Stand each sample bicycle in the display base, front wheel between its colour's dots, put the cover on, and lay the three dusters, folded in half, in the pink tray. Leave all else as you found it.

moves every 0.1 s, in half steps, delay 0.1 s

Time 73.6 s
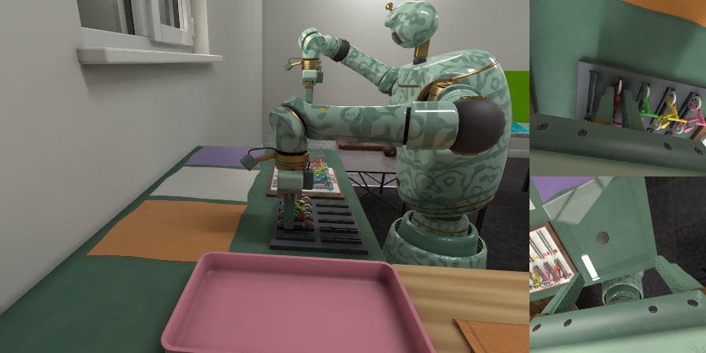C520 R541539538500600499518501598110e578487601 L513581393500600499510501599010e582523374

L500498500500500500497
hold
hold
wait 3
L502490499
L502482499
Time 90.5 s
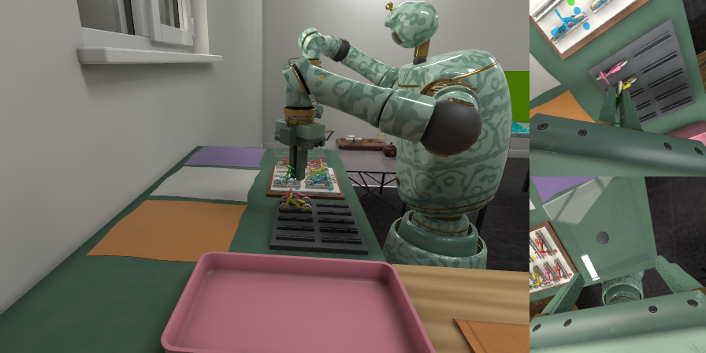C520 R541539538500600499518501598110e578487601 L519563418500600500571499430008e575524377

L497496526502460499500
L497496526500462500500
L499498525500462500500
L498498523500462500500
L498498523500462500500
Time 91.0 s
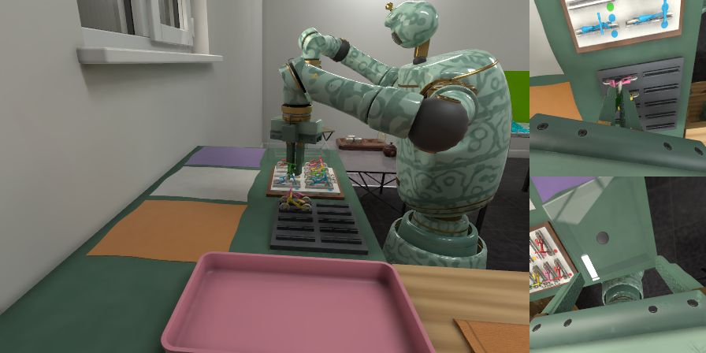C520 R541539538500600499518501598110e578487601 L518563425500600501592500460008e571523380

L499498525502462499500
L499498525502460499500
L498498523500460500500
L498498523500462500500
L496498524500462500500
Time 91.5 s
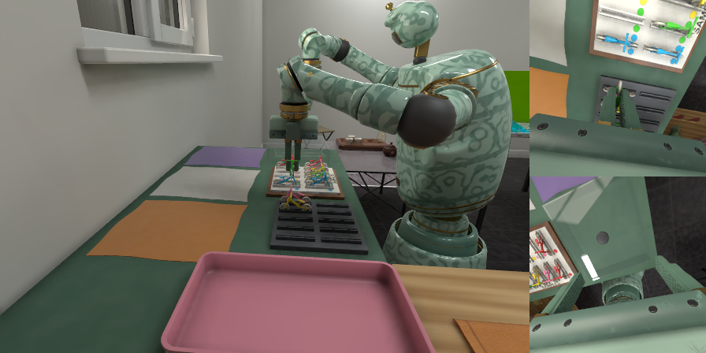C520 R541539538500600499518501598110e578487601 L517563432500600502600500496008e567522382

L496498524499462498500
L499500525499462498500
L499498525500462500500
L498500523500462500500
L498500523500460500500
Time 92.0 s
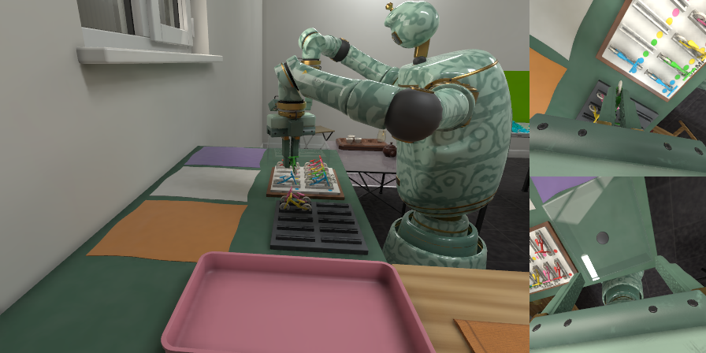C520 R541539538500600499518501598110e578487601 L515563438500600501595500532008e563520386

L498500523500460500500
L498498523500462500500
L498500523500462500500
L497500526500462500500
L498502523500462500500
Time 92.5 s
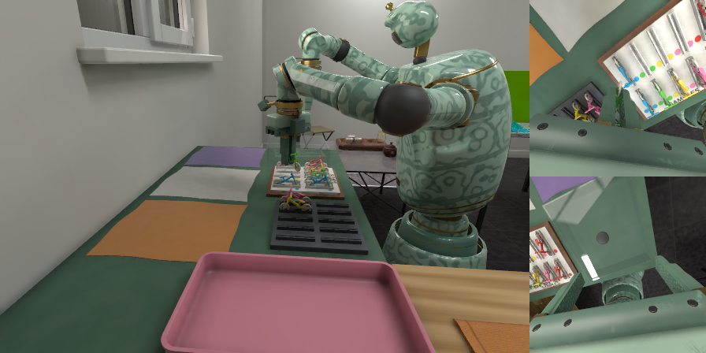C520 R541539538500600499518501598110e578487601 L514563445499600501577500564008e559518389

L498500523498462501500
L498500523500460500500
L499500525500460500500
L498502523500462500500
L496500524500462500500
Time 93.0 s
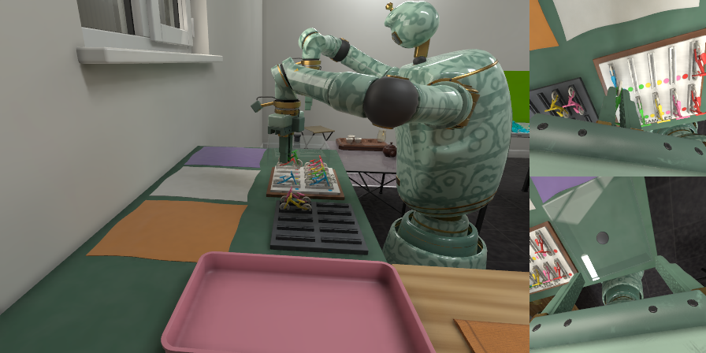C520 R541539538500600499518501598110e578487601 L513564452499600501549500587008e556515394

L498500523500462500500
L498500523500462500500
L499504521500462500500
L498508519500464500500
L500518513500474500500
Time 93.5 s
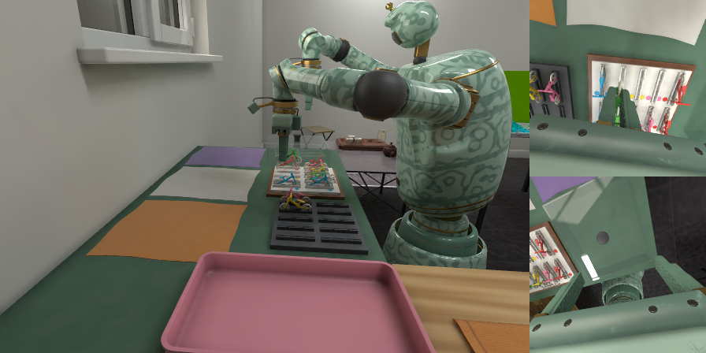C520 R541539538500600499518501598110e578487601 L512565458499600500515500599008e552513398

L501528511500488500500
L501536506
L501538502
L502532499
L502522499
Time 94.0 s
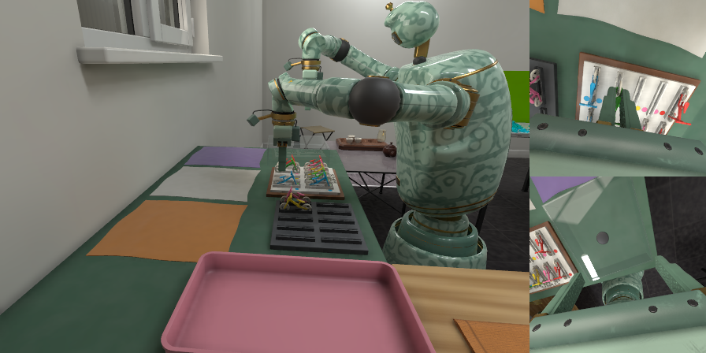C520 R541539538500600499518501598110e578487601 L512574459499600500510500600008e551517399

L500512500
hold
hold
hold
L502502499
L502506499
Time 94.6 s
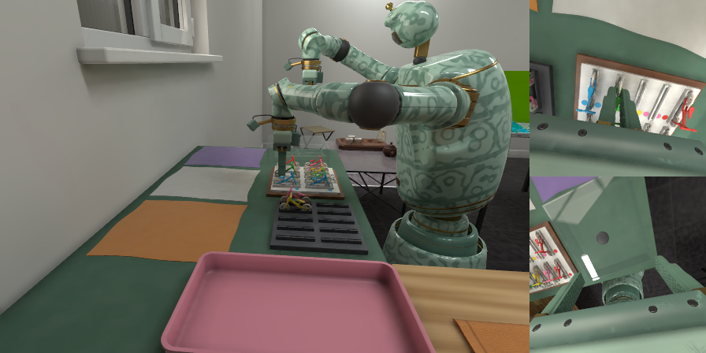C520 R541539538500600499518501598110e578487601 L512576459499600500510500600008e551518399

L502508499
L502506499498498501500
L500506500
L501506502500500500500
L502508499
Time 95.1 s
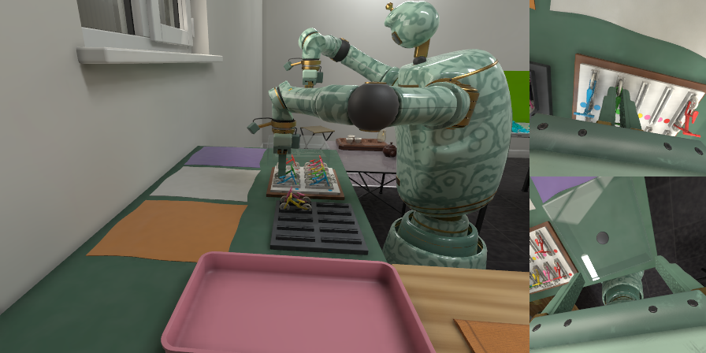C520 R541539538500600499518501598110e578487601 L512578459499600500509500600008e551519399

L502506499
hold
hold
L500500500
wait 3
L502500499500500500511
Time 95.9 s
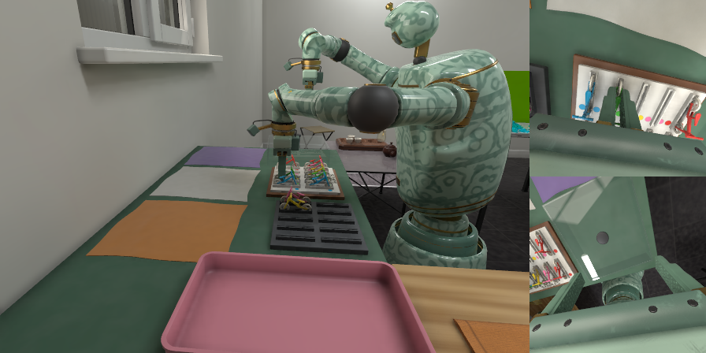C520 R541539538500600499518501598110e578487601 L512579459499600500509500600008e551520399

hold
hold
hold
hold
hold
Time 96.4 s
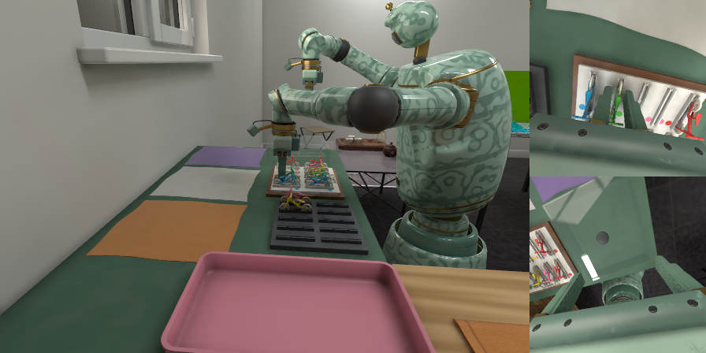C520 R541539538500600499518501598110e578487601 L512579459499600500509500600019e551520399

hold
L501488502
L501476502
L502464499
L502456499
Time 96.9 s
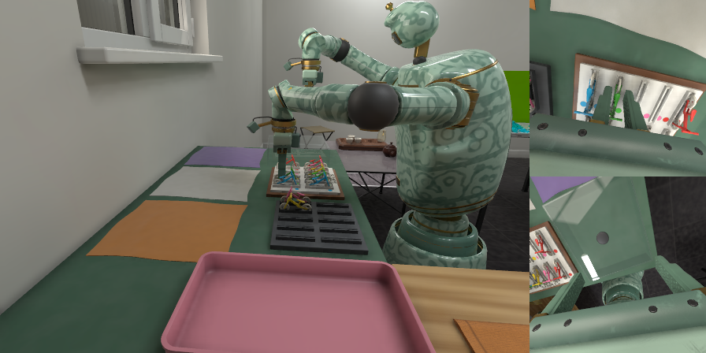C520 R541539538500600499518501598110e578487601 L512575459499600500509500600019e551517399

L502450499
L501450497500502500500
L502464490500512500500
L504478485500524500500
L506488484500532500500
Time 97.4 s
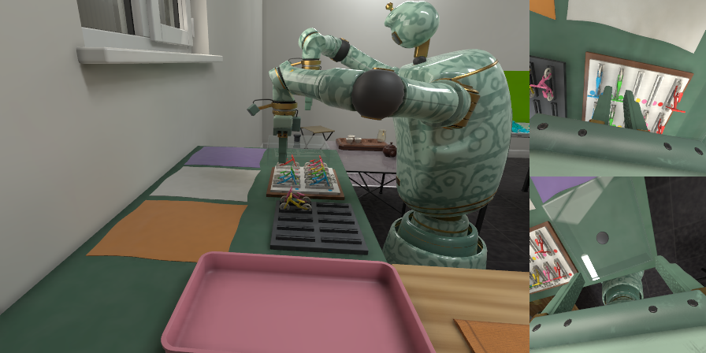C520 R541539538500600499518501598110e578487601 L512565457499600500518500598019e553513398

L506494484499538498500
L505496482499540498500
L505496482502538499500
L507498481502538499500
L506498480500538500500
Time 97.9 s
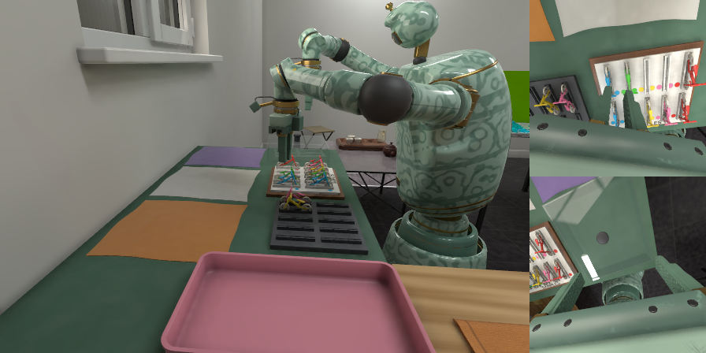C520 R541539538500600499518501598110e578487601 L514564452500600501552499586019e555515394

L506498480500540500500
L506496480502540499500
L506496480499538498500
L506496480499538498500
L505498482500538500500
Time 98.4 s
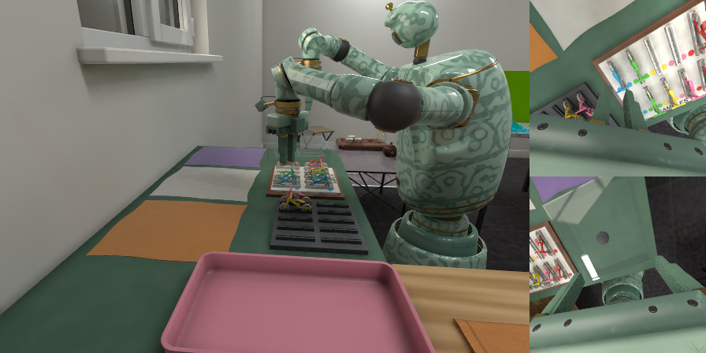C520 R541539538500600499518501598110e578487601 L515563447501600500579499561019e558518391

L505498482502538499500
L506498480502540499500
L506496480500540500500
L506498480500538500500
L506498480500538500500
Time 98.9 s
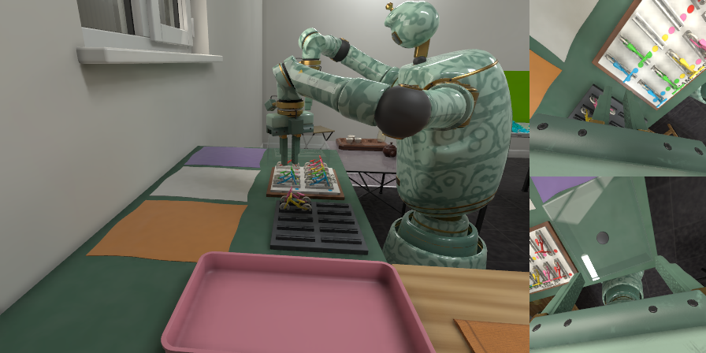C520 R541539538500600499518501598110e578487601 L516563441502600500596498528019e561520388

L506498480500538500500
L504498480500538500500
L504500480502538499500
L506500480501538497500
L506498480500538500500
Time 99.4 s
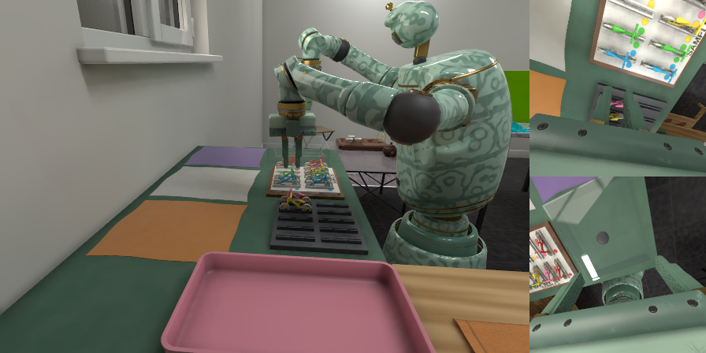C520 R541539538500600499518501598110e578487601 L517563436503600500600497492019e564522385

L506498480500538500500
L506500480500540500500
L504502480500540500500
L504500480501538502500
L506500480501538502500
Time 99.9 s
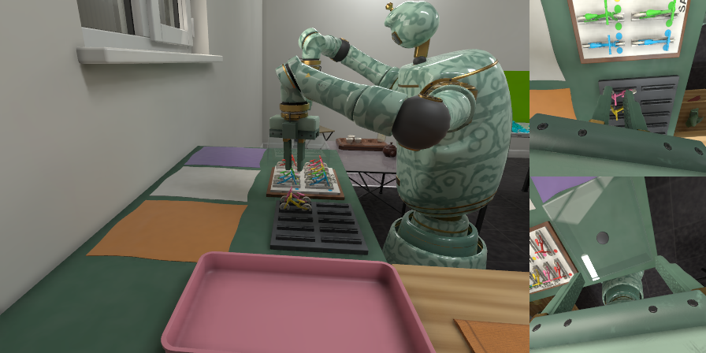C520 R541539538500600499518501598110e578487601 L518563430503600499590497457019e567524382

L506500480500540500500
L504500480500540500500
L504500480501538502500
L506500480501538502500
L506502480500538500500
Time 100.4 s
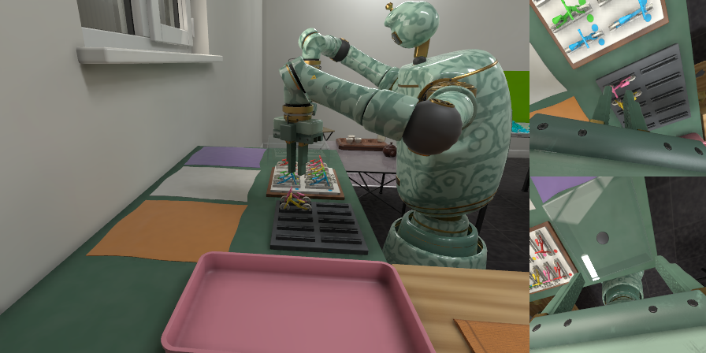C520 R541539538500600499518501598110e578487601 L520563425502600498568498427019e571525380

L504502480500538500500
L504502480500538500500
L506500480501538502500
L506502480501540502500
L504502480501540502500
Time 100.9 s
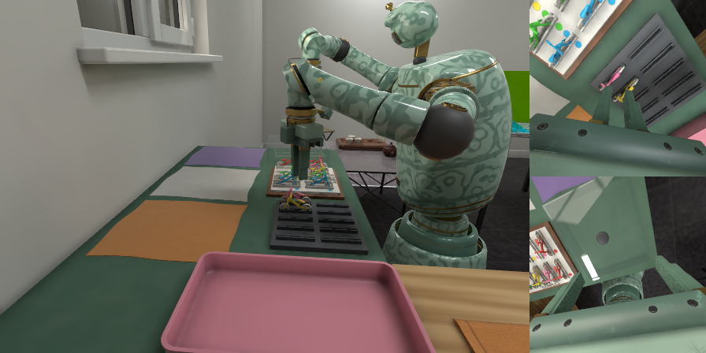C520 R541539538500600499518501598110e578487601 L521564419501600498537498407019e575526377

L504502480500538500500
L505502482500538500500
L505502482501538502500
L505504482501538502500
L504510485500532500500
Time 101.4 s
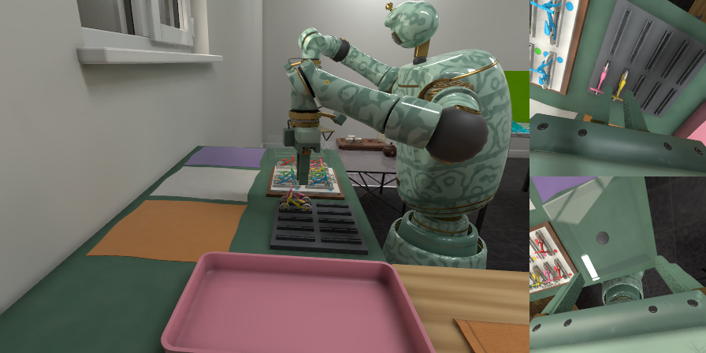C520 R541539538500600499518501598110e578487601 L522565414500600498502498400019e579527375

L503516488500522500500
L503520492500512500500
L503520496
L502512499
hold
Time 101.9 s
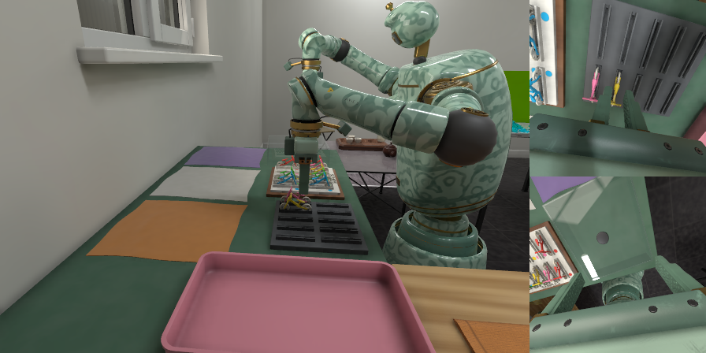C520 R541539538500600499518501598110e578487601 L522569412500600497491497400019e581528374

hold
L500508500
L499518503501500502500
L499524503
L500526500
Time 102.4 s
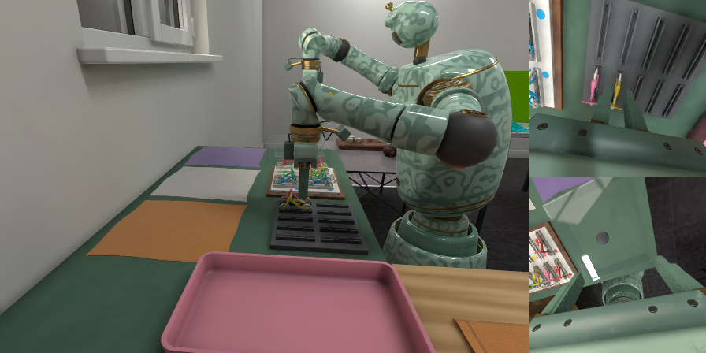C520 R541539538500600499518501598110e578487601 L522573412499600498491498400019e581528374

L502528499
L502528499
L500524500
L501518502
hold
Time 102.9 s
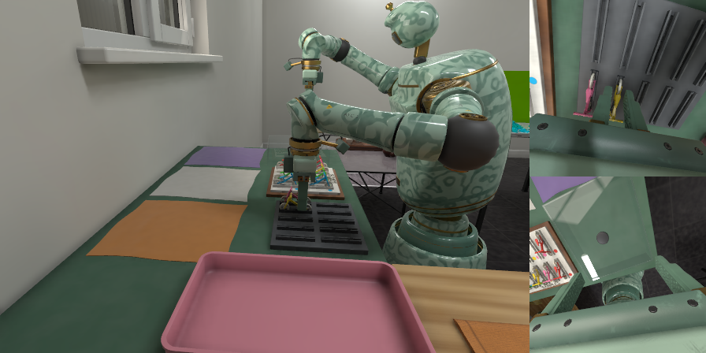C520 R541539538500600499518501598110e578487601 L522580412499600498491498400019e582530374

L502502499
hold
hold
L500498500500500500497
hold
L501498502500500500497
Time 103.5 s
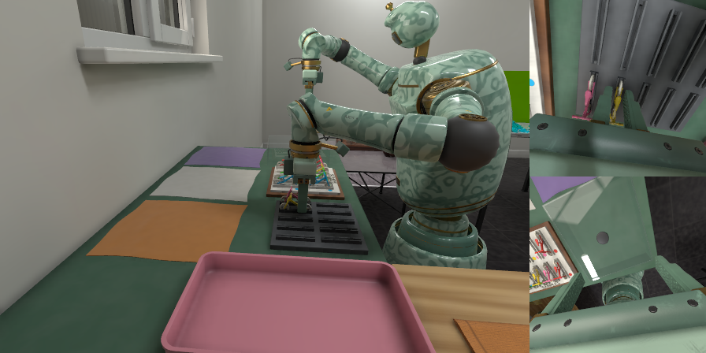C520 R541539538500600499518501598110e578487601 L522580412499600498491498400016e582530374

hold
L502500499500500500497
hold
L502498499500500500497
hold
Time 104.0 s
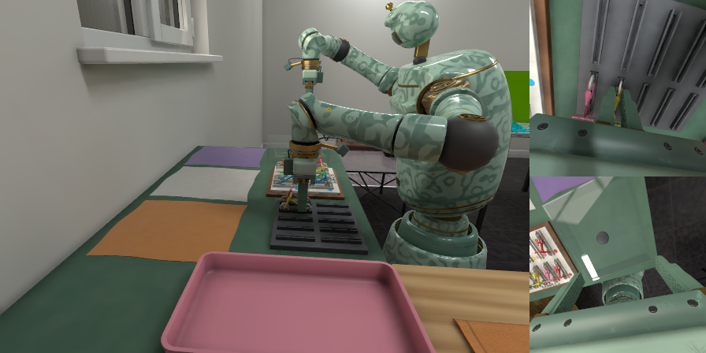C520 R541539538500600499518501598110e578487601 L522580412499600498491498400008e582530374

hold
hold
L500490500
L500482500
L500474500
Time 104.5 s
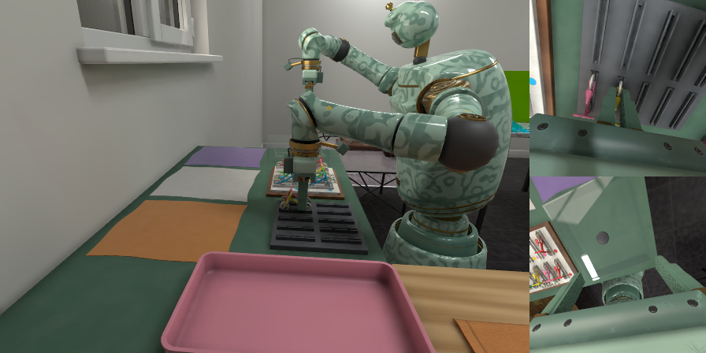C520 R541539538500600499518501598110e578487601 L522578412499600498491498400008e582530374

L501468502
L502460499
L502454499
L500452504500496500500
L501458511500492500500
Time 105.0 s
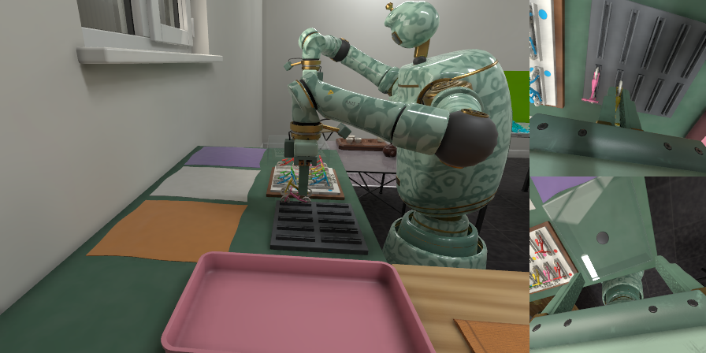C520 R541539538500600499518501598110e578487601 L522568412499600498492498400008e580528374

L501472515500480500500e487488506
L500488518500468500500
L499494521502462499500
L498496523502462499500
L496496524502462499500
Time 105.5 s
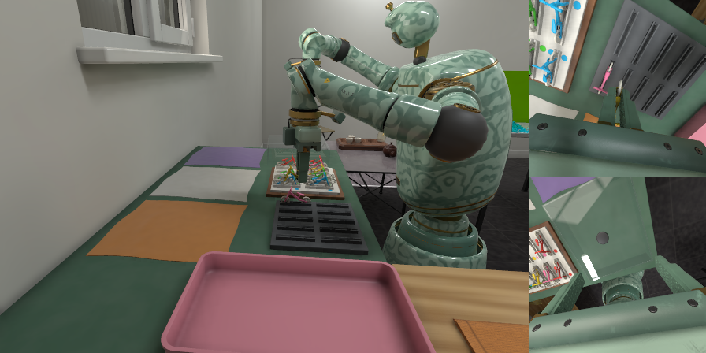C520 R541539538500600499518501598110e578487601 L521564418499600499520499402008e577526376

L499496525502462499500
L499496525500460500500
L499496525500460500500
L498496523502462499500
L496496524502462499500
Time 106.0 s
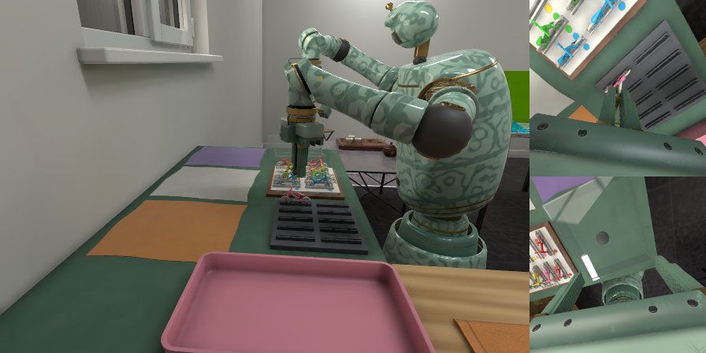C520 R541539538500600499518501598110e578487601 L520563424499600500554500416008e573526379

L497498526501462502500
L499496525501462502500
L499496525502462499500
L498496523502462499500
L498498523500462500500
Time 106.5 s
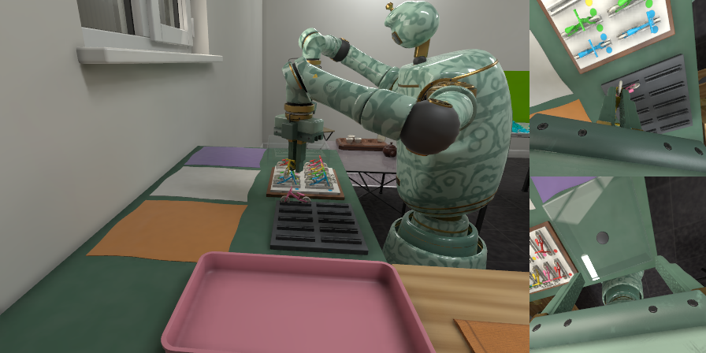C520 R541539538500600499518501598110e578487601 L519563431499600501580502441008e569525381

L499498525500460500500
L497496526503460501500
L497498526503462501500
L498498523500462500500
L498498523500462500500
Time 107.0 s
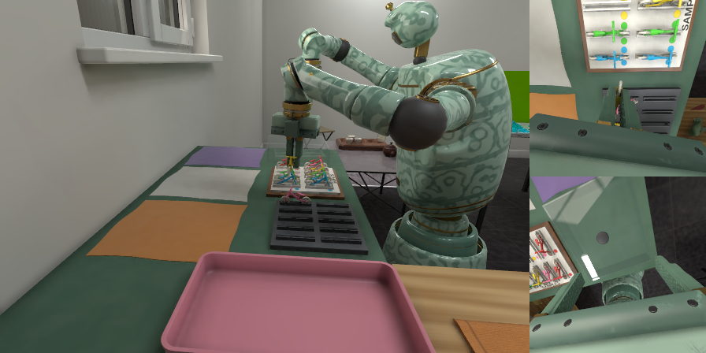C520 R541539538500600499518501598110e578487601 L518563438498600502596503474008e565523384

L499498525502462499500
L498498523502462499500
L496498524500460500500
L498500523498460501500
L498498523498462501500
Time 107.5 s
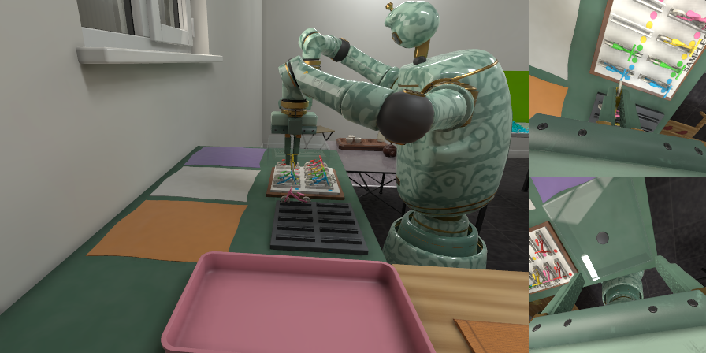C520 R541539538500600499518501598110e578487601 L517563445497600501599503510008e561521388

L498498523500462500500
L498500523500462500500
L499500525500462500500
L499500525500462500500
L498500523500462500500
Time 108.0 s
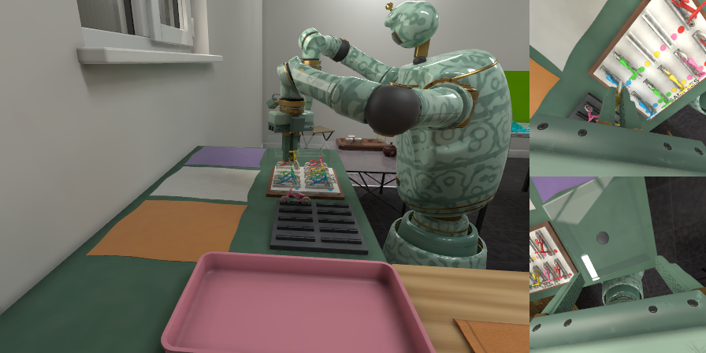C520 R541539538500600499518501598110e578487601 L516563451496600500589503545008e556518392

L498500523500462500500
L498500523500460500500
L498500523500460500500
L498500523500462500500
L498500523498462501500
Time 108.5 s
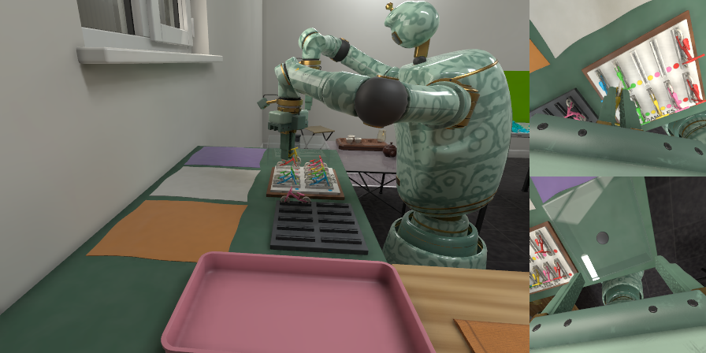C520 R541539538500600499518501598110e578487601 L515563458497600499567503574008e553515397

L498500523498462501500
L498500523500462500500
L500502522500462500500
L499500525501462502500
L498500523500462500500
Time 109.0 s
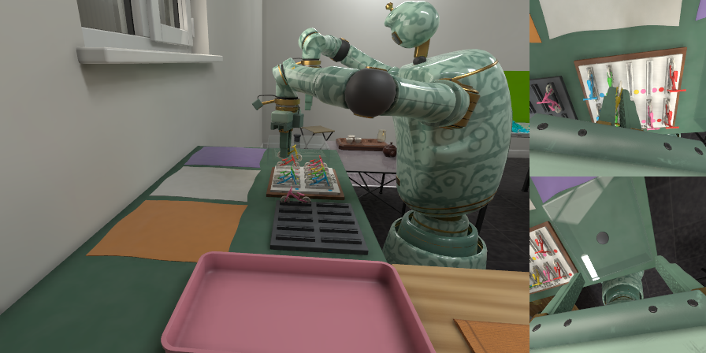C520 R541539538500600499518501598110e578487601 L514564464497600498536503593008e549512403

L499504521500460500500
L500508518500464500500
L500518513500476500500
L498530510500488500500
L498536505
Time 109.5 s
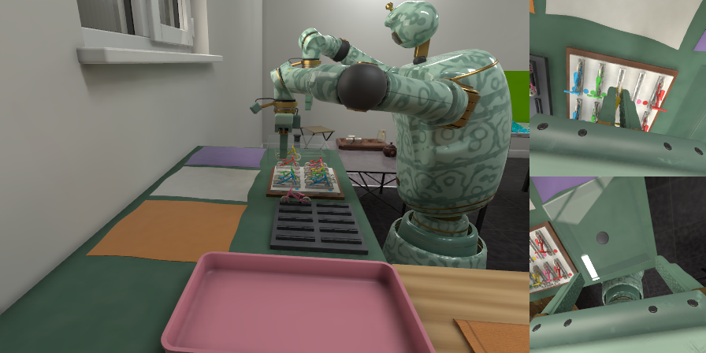C520 R541539538500600499518501598110e578487601 L513568469499600497510503599008e547511407

L501536502
L503532501
L502524499
L502512499
hold
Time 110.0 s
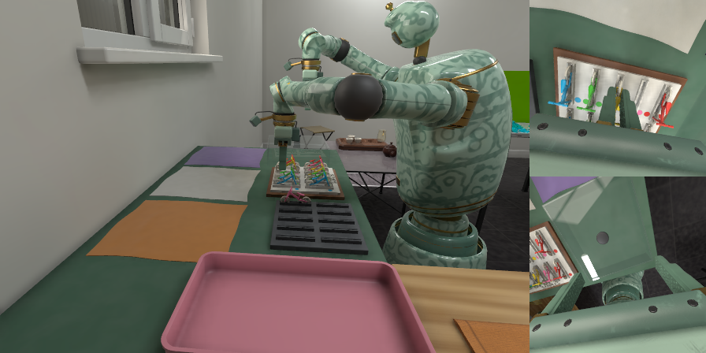C520 R541539538500600499518501598110e578487601 L513576469498600497510503599008e546516407

hold
hold
L500502500
L500506500
L500508500
L502506499
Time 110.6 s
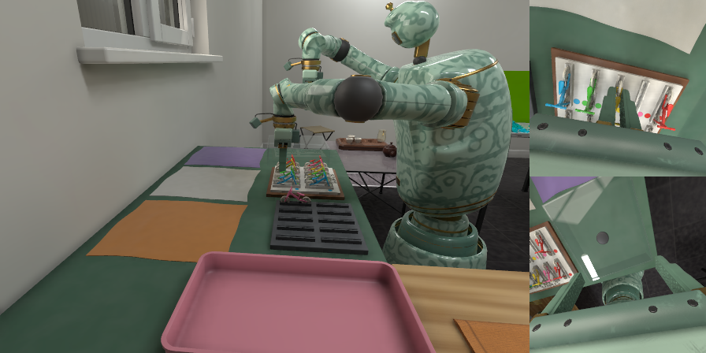C520 R541539538500600499518501598110e578487601 L513577469499600497510503599008e546516407

L502506499
L502506499
L500508500
L500508500
hold
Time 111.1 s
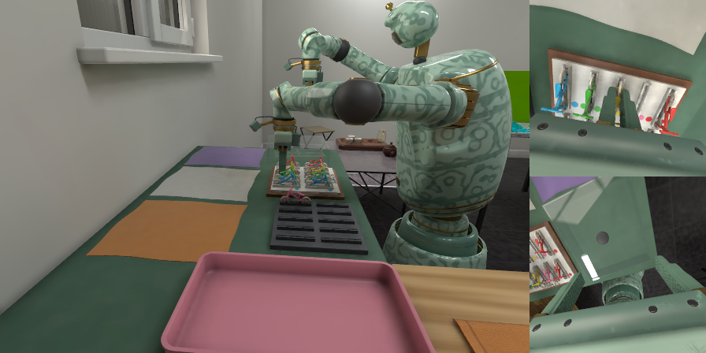C520 R541539538500600499518501598110e578487601 L513579469499600497510503599008e546518407

L503500501
hold
hold
L500498500501500502511
hold
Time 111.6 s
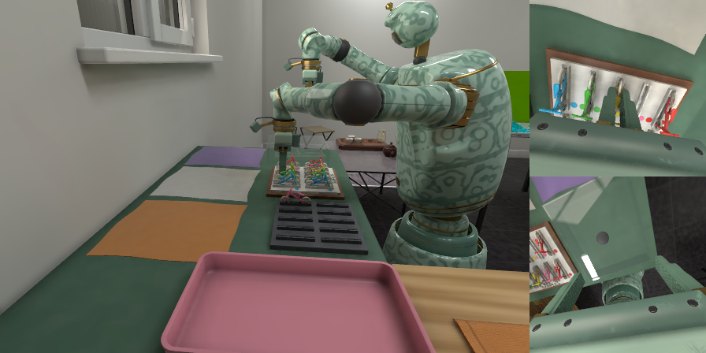C520 R541539538500600499518501598110e578487601 L513579469498600497510503599019e546518407

hold
hold
hold
hold
hold
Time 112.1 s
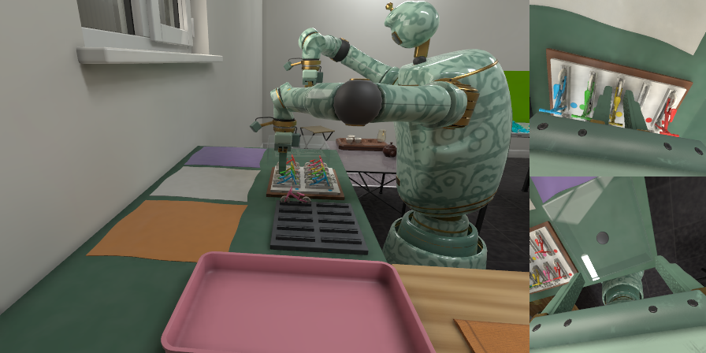C520 R541539538500600499518501598110e578487601 L513579469498600497510503599019e546518407

L502488499
L502476499
L502464499
L502456499
L502452499
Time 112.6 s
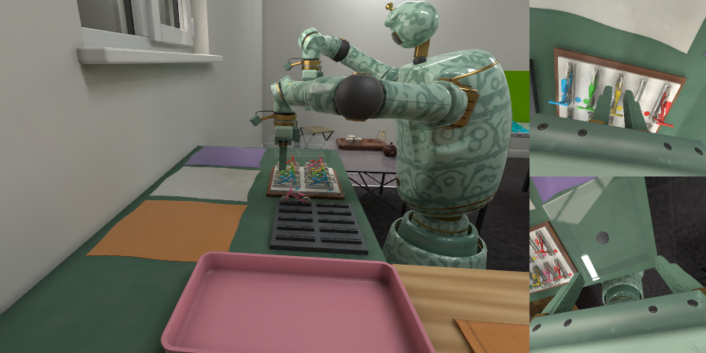C520 R541539538500600499518501598110e578487601 L513572469498600497510503599019e547514407

L501452497498502501500
L503462492499512498500
L505478487499524498500
L505488482502532499500
L505494482502538499500
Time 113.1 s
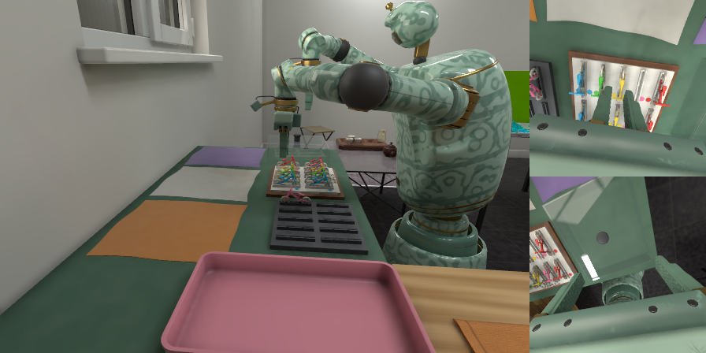C520 R541539538500600499518501598110e578487601 L514564467498600498526503597019e548511405

L505496482501540497500
L505496482499538498500
L507496481499538498500
L507496481501540497500
L506498480502538499500
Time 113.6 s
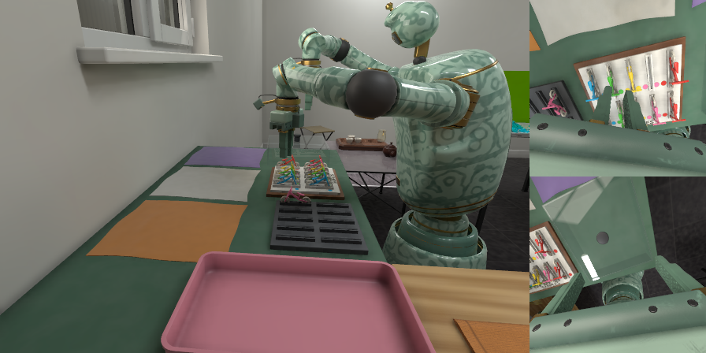C520 R541539538500600499518501598110e578487601 L515563461499600499559502581019e551514400

L506498480502538499500
L506498480501538497500
L504496480501538497500
L504496480499538498500
L506496480500538500500
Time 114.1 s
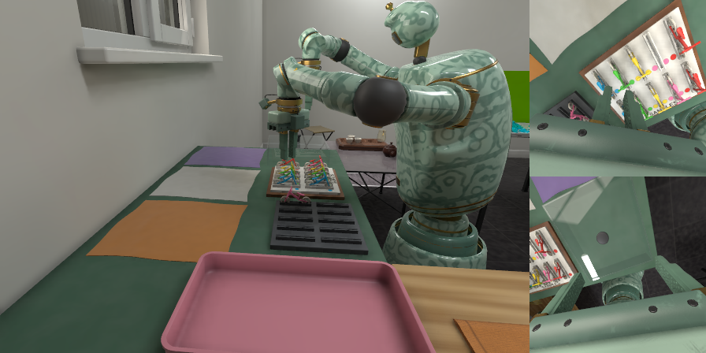C520 R541539538500600499518501598110e578487601 L516563456500600500584500555019e553516396

L506498480502540499500
L507498481501540497500
L507498481501538497500
L506498480502538499500
L506498480500538500500
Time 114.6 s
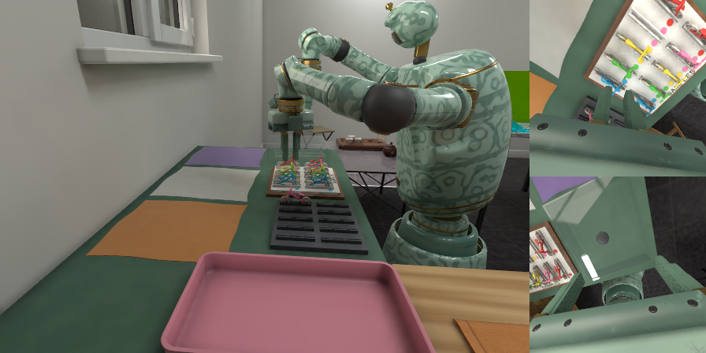C520 R541539538500600499518501598110e578487601 L517563450501600500598498520019e557519392

L506498480500538500500
L504500480501538497500
L506500480501538497500
L506498480500538500500
L506498480501540502500
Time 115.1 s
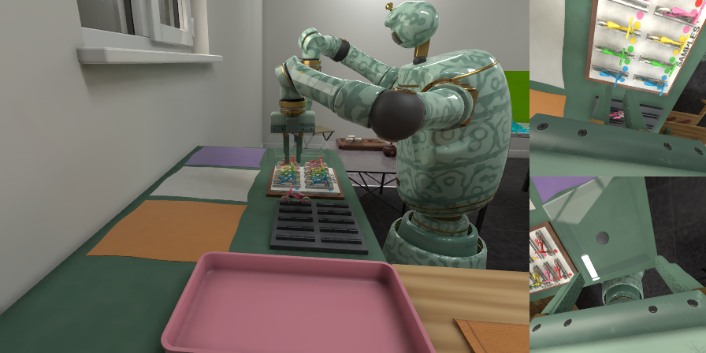C520 R541539538500600499518501598110e578487601 L518562445502600500599498484019e559521389

L504500480500540500500
L504500480500538500500
L506500480500538500500
L506500480500538500500
L504500480500538500500
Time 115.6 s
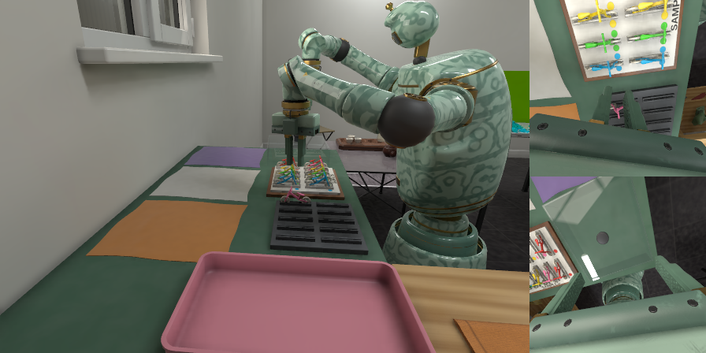C520 R541539538500600499518501598110e578487601 L520563439502600499586497449019e563524386

L504500480501538502500
L506502480501540502500
L506502480500538500500
L504500480500538500500
L504500480502538499500
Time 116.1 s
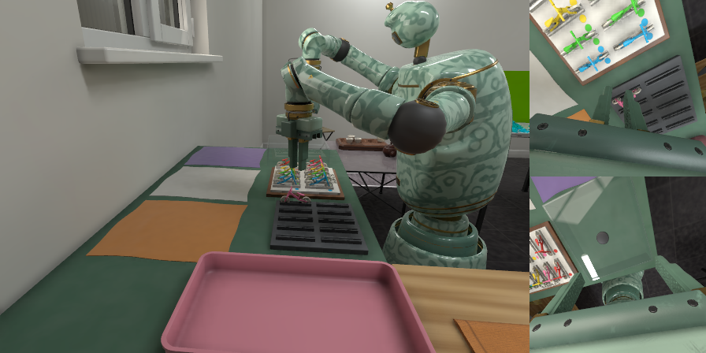C520 R541539538500600499518501598110e578487601 L521563434501600498562498422019e566526383

L506502480502540499500
L506502480501540502500
L504502480501538502500
L504502480500538500500
L504502480500538500500
